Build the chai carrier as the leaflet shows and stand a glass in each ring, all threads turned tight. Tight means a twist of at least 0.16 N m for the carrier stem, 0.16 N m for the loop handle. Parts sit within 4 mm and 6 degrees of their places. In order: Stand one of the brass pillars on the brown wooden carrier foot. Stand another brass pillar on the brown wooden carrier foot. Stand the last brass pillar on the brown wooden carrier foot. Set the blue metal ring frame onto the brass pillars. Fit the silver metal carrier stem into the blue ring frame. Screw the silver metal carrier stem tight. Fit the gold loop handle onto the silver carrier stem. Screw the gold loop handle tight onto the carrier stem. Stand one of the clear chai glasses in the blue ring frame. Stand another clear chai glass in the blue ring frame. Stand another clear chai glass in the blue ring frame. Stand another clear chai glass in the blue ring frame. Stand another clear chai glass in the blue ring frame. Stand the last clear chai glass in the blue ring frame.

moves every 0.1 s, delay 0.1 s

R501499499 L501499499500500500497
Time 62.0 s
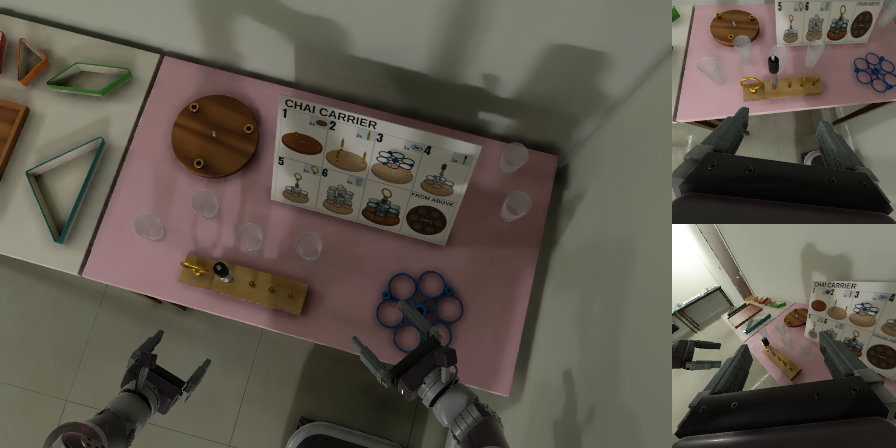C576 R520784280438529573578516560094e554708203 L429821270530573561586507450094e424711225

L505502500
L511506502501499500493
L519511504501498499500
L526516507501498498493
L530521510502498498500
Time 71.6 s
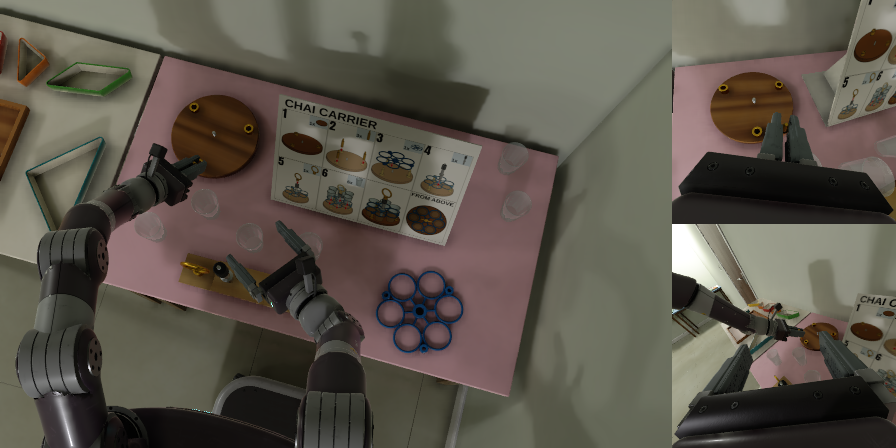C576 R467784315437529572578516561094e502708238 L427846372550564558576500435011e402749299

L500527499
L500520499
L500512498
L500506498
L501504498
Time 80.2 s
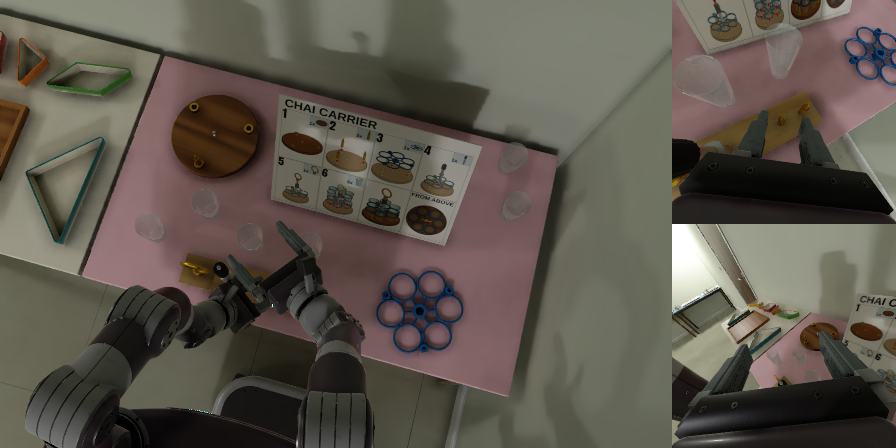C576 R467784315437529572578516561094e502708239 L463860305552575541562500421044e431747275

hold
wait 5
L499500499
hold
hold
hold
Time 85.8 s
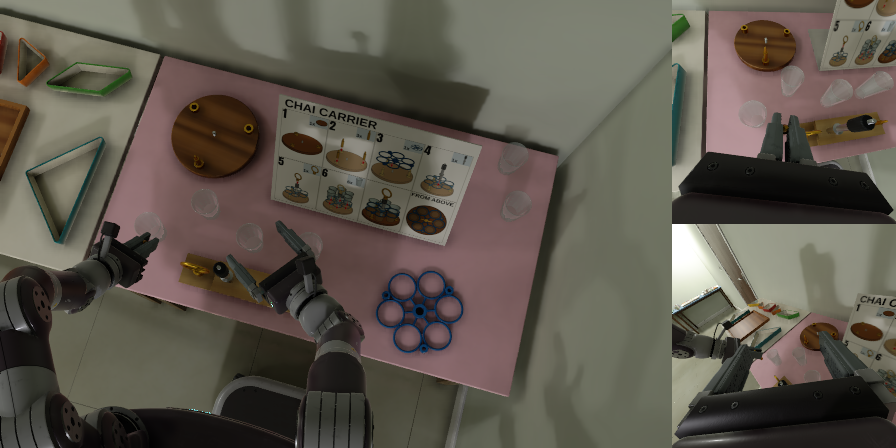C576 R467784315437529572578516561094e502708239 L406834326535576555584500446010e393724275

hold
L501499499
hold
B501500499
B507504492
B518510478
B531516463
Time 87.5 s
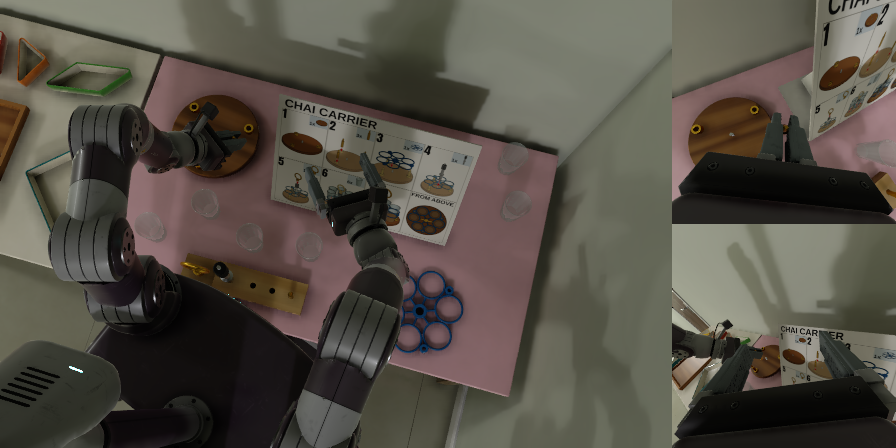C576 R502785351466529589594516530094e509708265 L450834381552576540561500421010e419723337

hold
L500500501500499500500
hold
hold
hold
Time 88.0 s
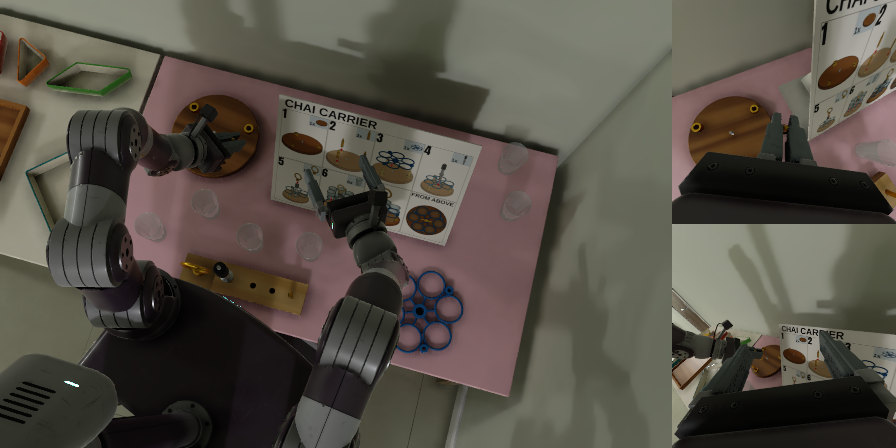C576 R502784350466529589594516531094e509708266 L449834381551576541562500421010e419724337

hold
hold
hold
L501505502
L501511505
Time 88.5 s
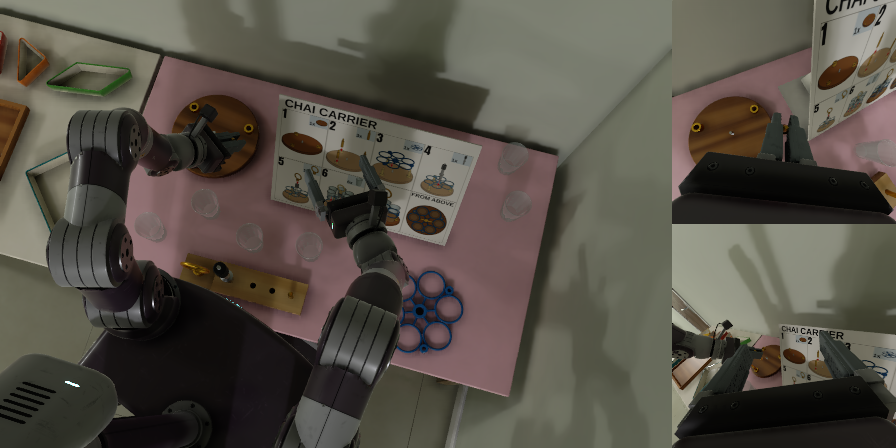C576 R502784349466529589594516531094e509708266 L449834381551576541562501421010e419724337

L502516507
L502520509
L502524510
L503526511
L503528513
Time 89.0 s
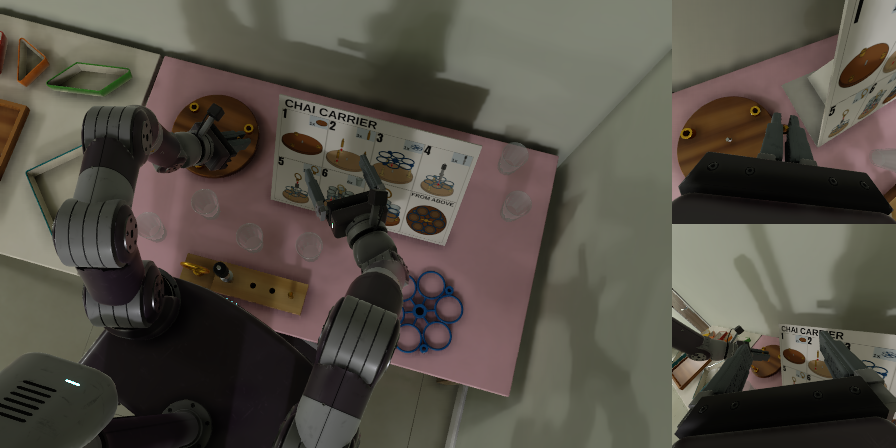C576 R502784350466529589594516531094e509708266 L451846386552576540561500421010e420734343

L502528513
L502521509
L501513504
L500507502
L500504501500500499500
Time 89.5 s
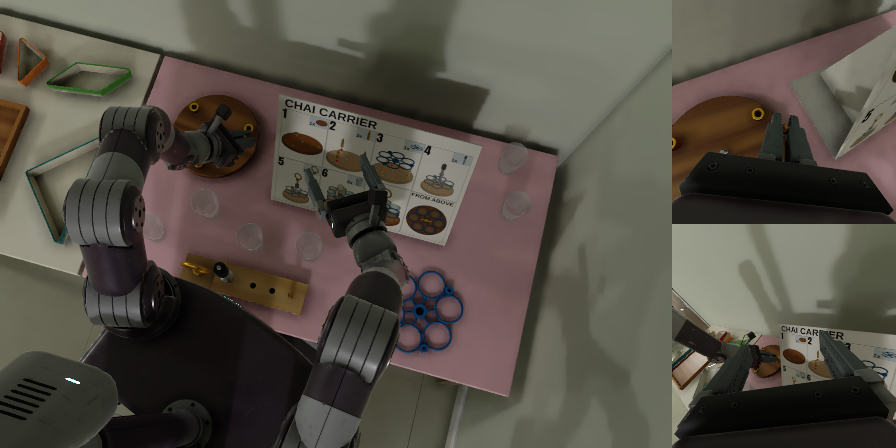C576 R502784350466529589594516531094e509708266 L452858391551576540562500421010e421747348

L501502501
hold
hold
L500499499
hold
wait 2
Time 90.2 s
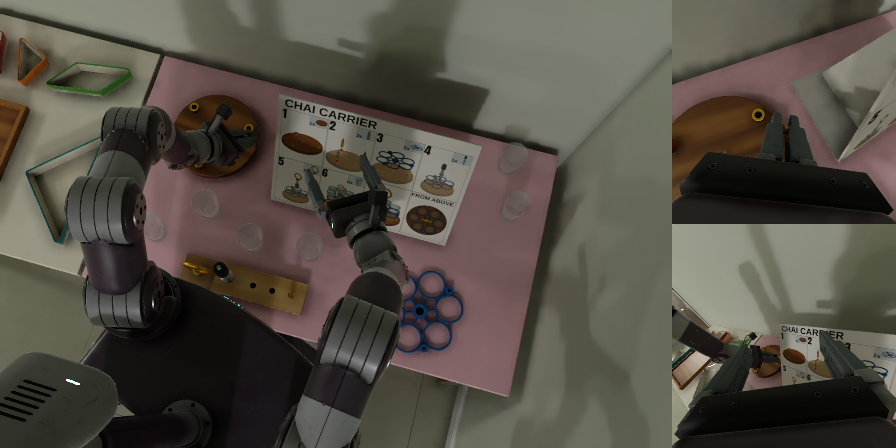C576 R502784350466529589594516531094e509708266 L452860392552575540562500421010e421749349

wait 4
L500499500
L500499503
L499500508
L498500513
L498500517
L498501519500500501500
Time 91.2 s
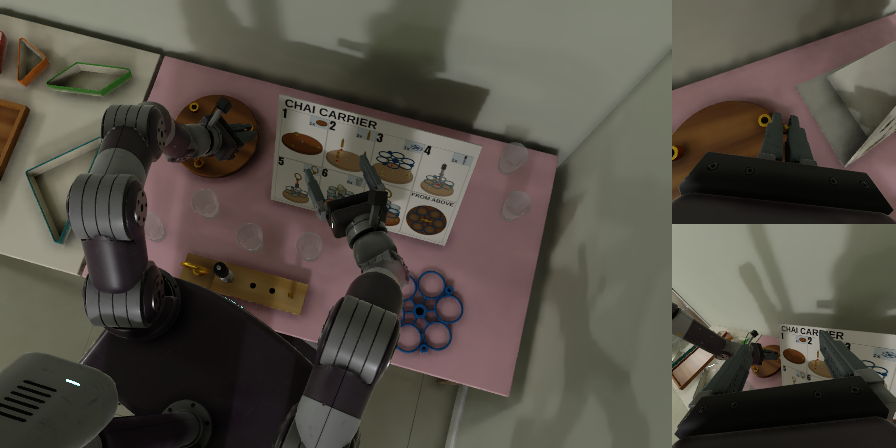C576 R502784350466529589594516531094e509708266 L451860397552575540561500421010e421750351

L498501517
L499501514
L499502508501499500500
L500503503
L500503499
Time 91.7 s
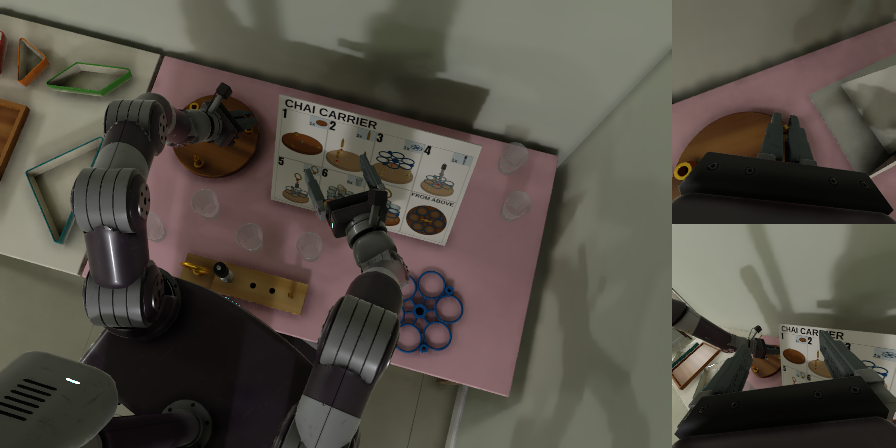C576 R502784350466529589594516531094e509708266 L451862405551576541562500421010e420753354

L500503499
L500505499
L500505499
L500503498
hold
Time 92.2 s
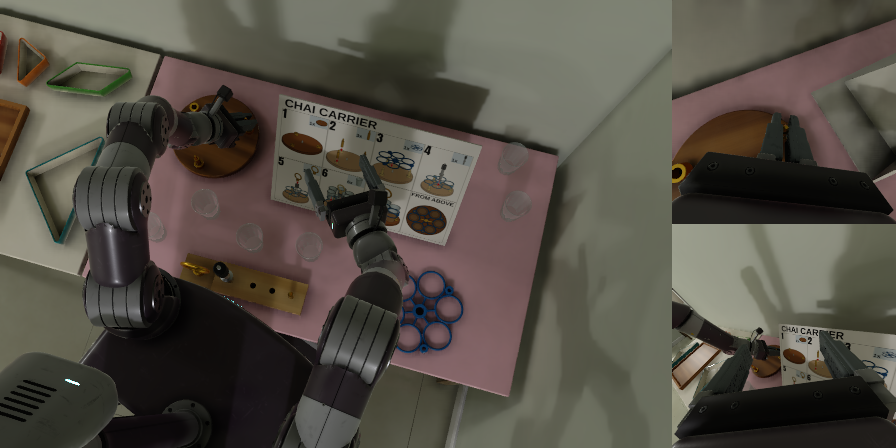C576 R502784350466529589594516531094e509708266 L451865405551576541562500422010e421756355

hold
hold
L500503499
L500507499
L500505499
L500501499500500500513
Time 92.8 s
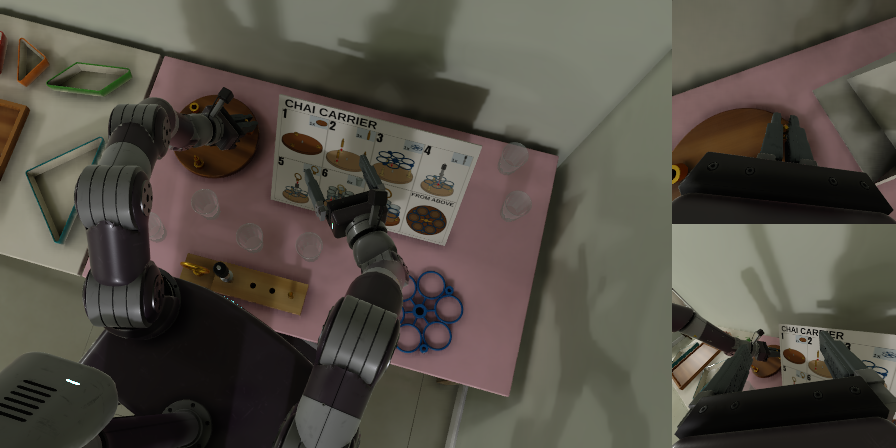C576 R502784350466529589594516531094e509708266 L451867405551576541562500421010e421759355

hold
hold
hold
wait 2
L498490497
L497481495
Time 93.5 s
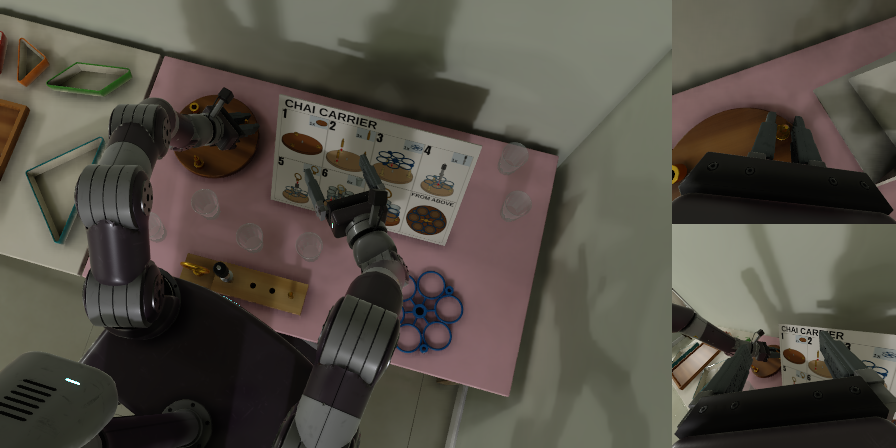C576 R502784350466529589594516531094e509708266 L451868405551576541562500421023e420759355

L498475490500503500500
L501472485500506500503
L505469478500510500500
L508467471500513500500
L510467466500516500500
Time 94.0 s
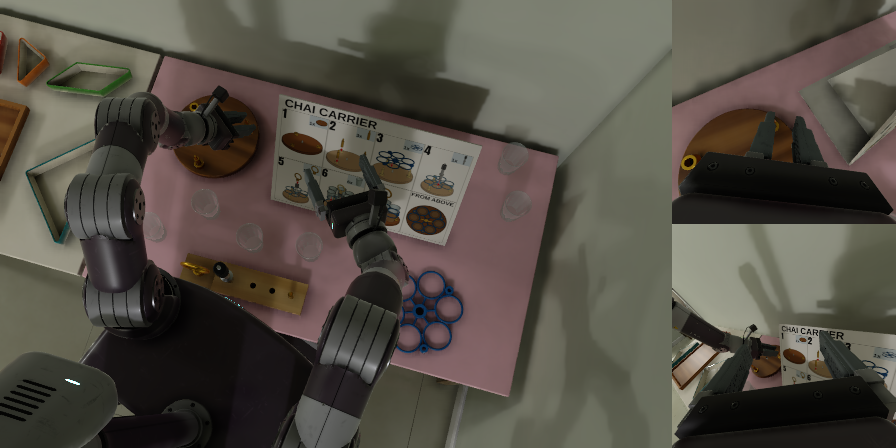C576 R502784350466529589594516531094e509708266 L450854398554576536555501417026e419745352

L511467463500517500503
L512469462499517500500
L512472461499518500500
L512476460499518499500
L512480458499518499504
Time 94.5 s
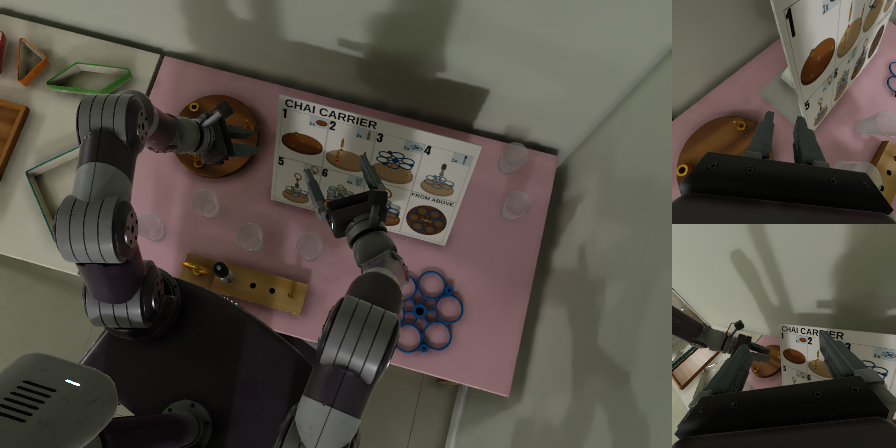C576 R502784350466529589594516531094e509708266 L456837379562576519528501404029e420728345

L512484455499518500500
L513489453500517500500
L513495452500517499500
L512499452499518499503
L512504453499518500500
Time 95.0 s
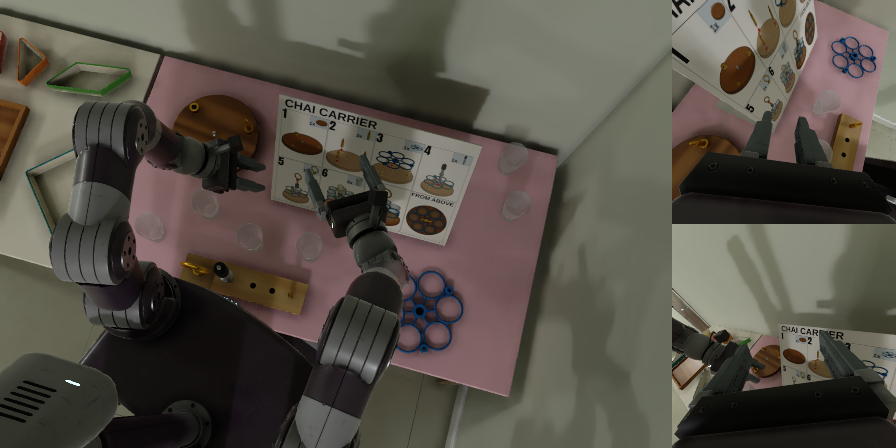C576 R502784350466529589594516531094e509708266 L463830356565576499497501400033e423720338

L511509454499517500500
L510515456499517500500
L510519458500517500504
L509522459500517500500
L508524461500517500500
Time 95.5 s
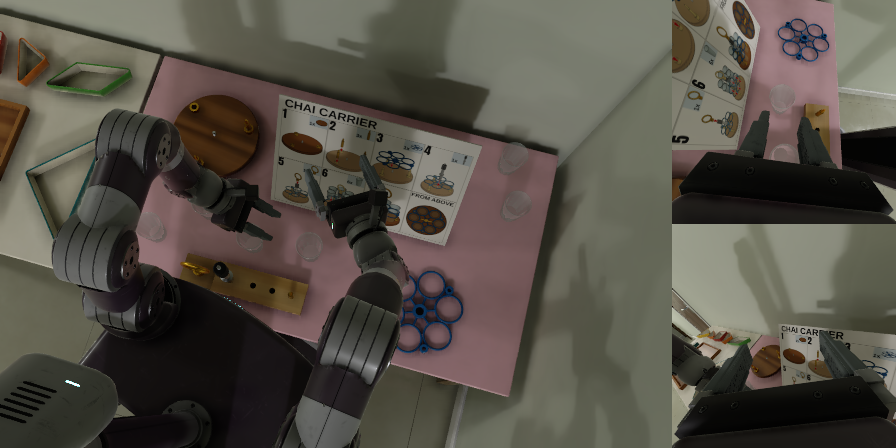C576 R502784350466529589594516531094e509708266 L469837332561576477465500406040e431724336

L507527463500517500500
L507529465500516500503
L506529468500515500500
L505526471500513500500
L504518479500509500500
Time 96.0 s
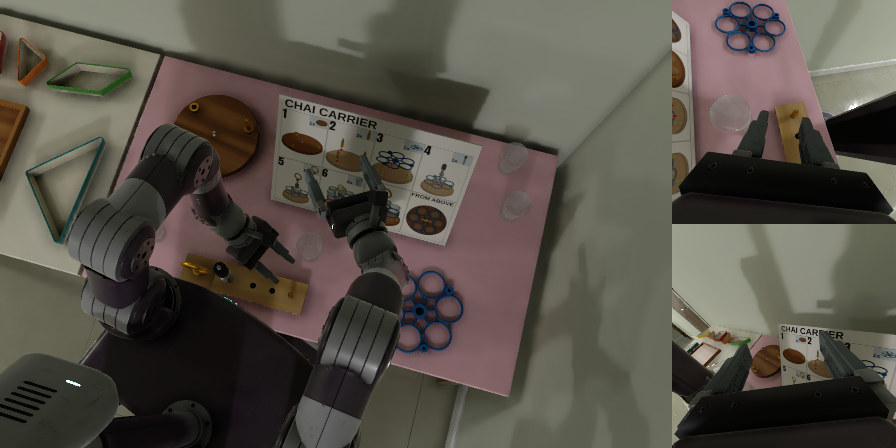C576 R502784350466529589594516531094e509708266 L473852312551576459438500422043e443739335

L502511487500506500500
L500507492500504500500
L500505495500502499500
L500503496500501499500
L501501498500501500500
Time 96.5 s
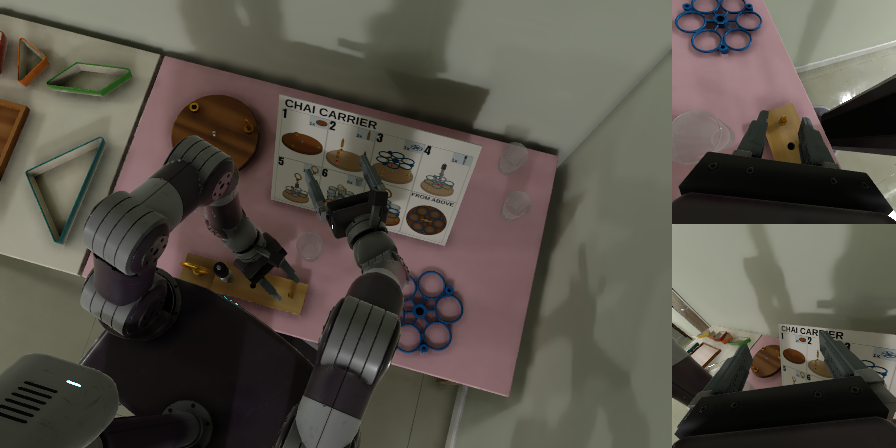C576 R502784349466529589594516531094e509708266 L474859305546576453429500430043e448746334

hold
hold
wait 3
L499500499
hold
L499499499
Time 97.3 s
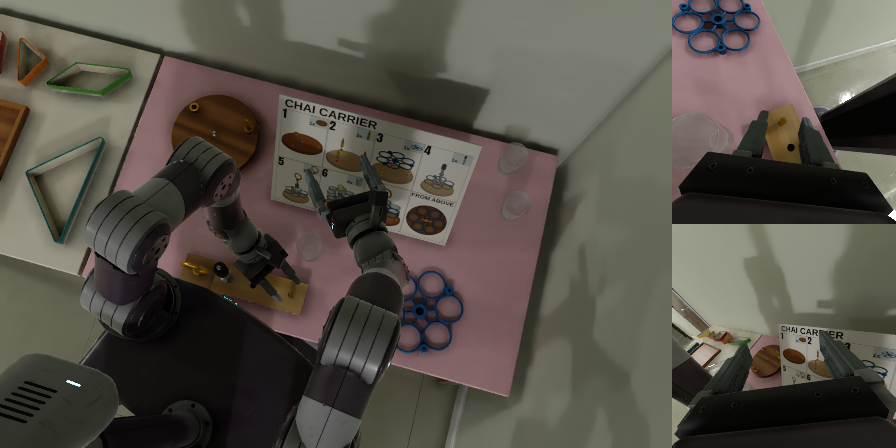C576 R502784350466529589594516531094e509708266 L475860305545576453428500430043e449747333

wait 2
L502505497501500500490
L505511494501500500479
L506515492500500500500
L505516492
L503515494
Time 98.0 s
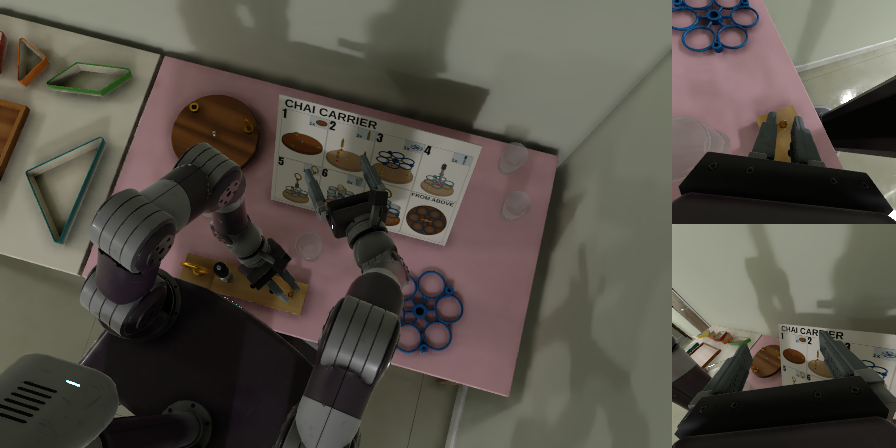C576 R502784349466529589594516531094e509708266 L476864303545576453428500430022e451751332

L502512497
L501506499
L500501499
L500500499
hold
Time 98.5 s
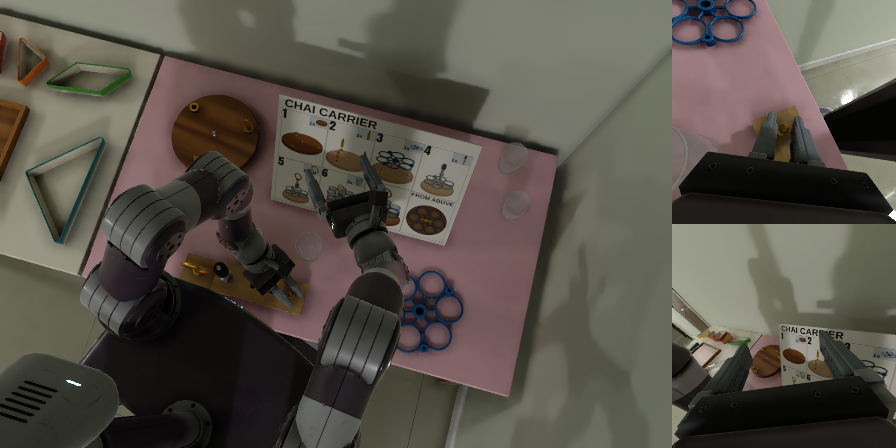C576 R502784350466529589594516531094e509708266 L478870301545576453428500430022e453757331

hold
L499499499500500500477
hold
hold
hold
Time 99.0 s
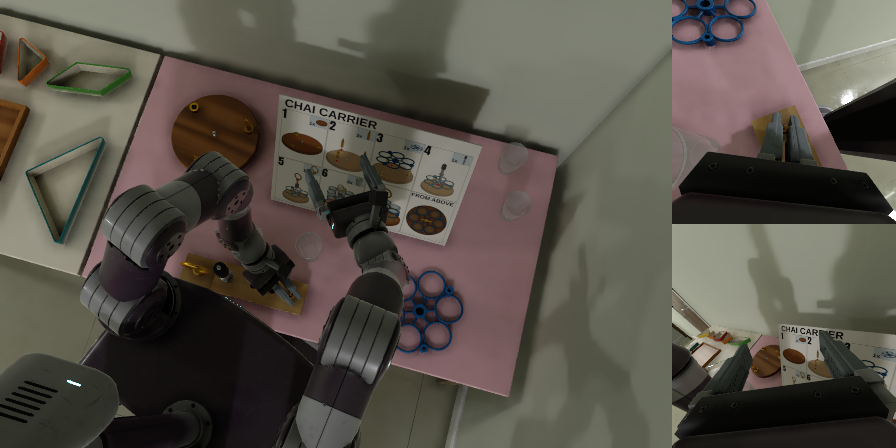C576 R502784349466529589594516531094e509708266 L477870301545576453428500430011e453757331

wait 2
L500491499
L500482500
L499476500
L499475503500499500500
L499477512500495499500
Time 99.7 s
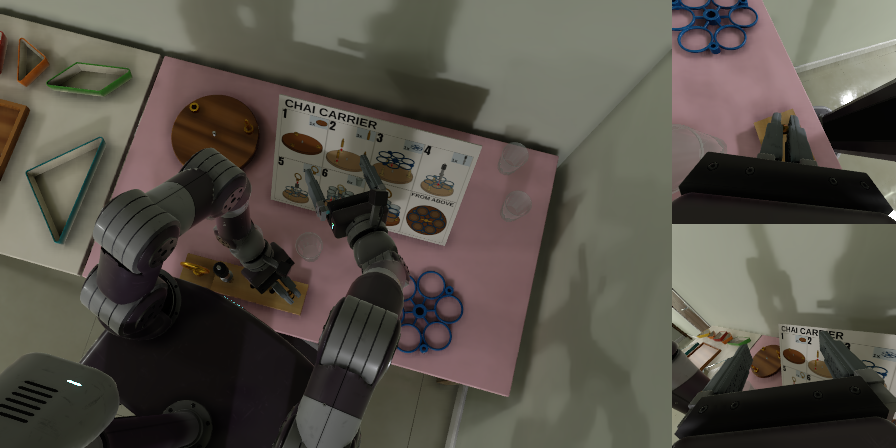C576 R502784350466529589594516531094e509708266 L477863302545576453428500430011e452750330

L498478522499491499500
L497477531499487500500
L496476536500485500500
L496476539500484500500
L496476540500483500500
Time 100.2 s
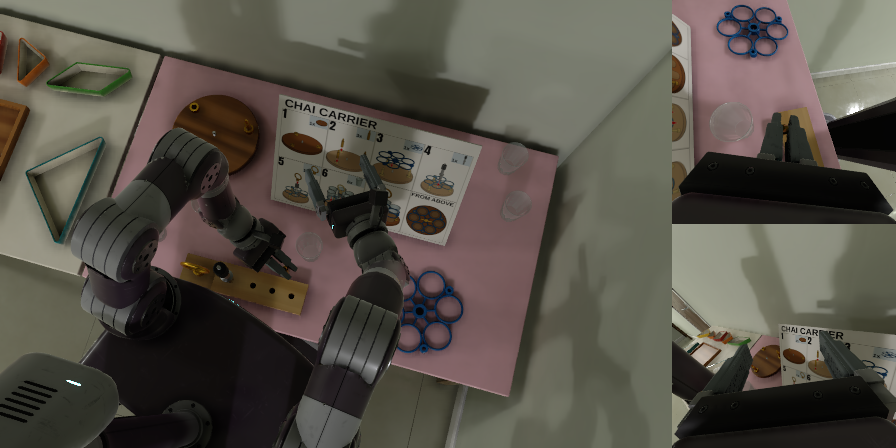C576 R502784350466529589594516531094e509708266 L476850315554576463443500418011e444737334

L494478541500483500500
L492480542500483500500
L490483542501483500500
L488486542501483500500
L486489542500483500500
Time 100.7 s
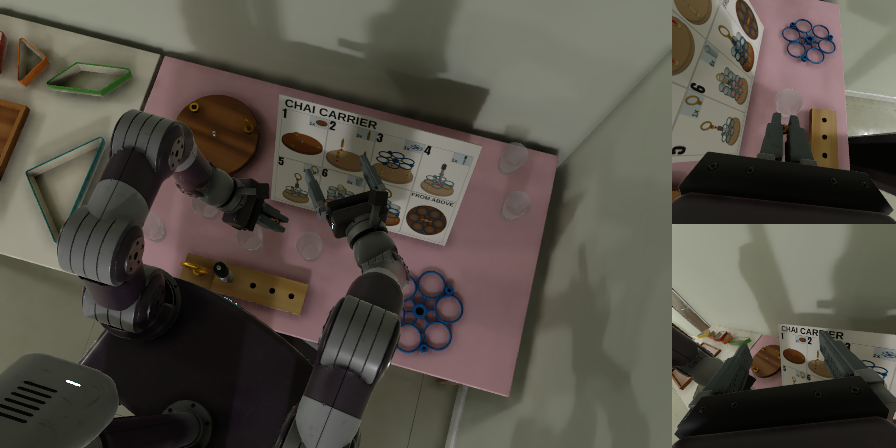C576 R502784350466529589594516531094e509708266 L472839338563576482472500404011e432727337

L484492543500483500500
L482494543501483500500
L481497542501483500500
L479500542500483500500
L477503541500483501500
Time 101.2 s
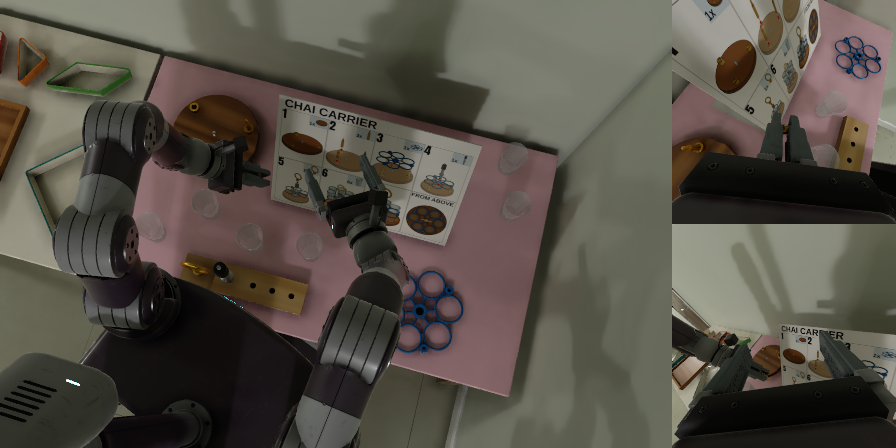C576 R502784350466529589594516531094e509708266 L463836362566575503504500400011e423725341

L476506540501483501500
L475509538501483500500
L473512536501483500500
L472514535501482501500
L472516533501482501500
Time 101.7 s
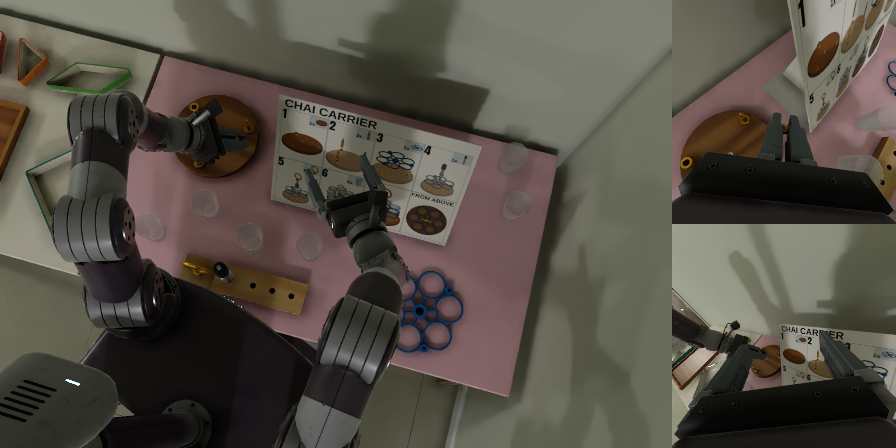C576 R502784350466529589594516531094e509708266 L449840384562575523535500406011e415731346

L472518532500483501500
L471520531500483500500
L471522529501483500500
L472522526501484501500
L475519522501486501500
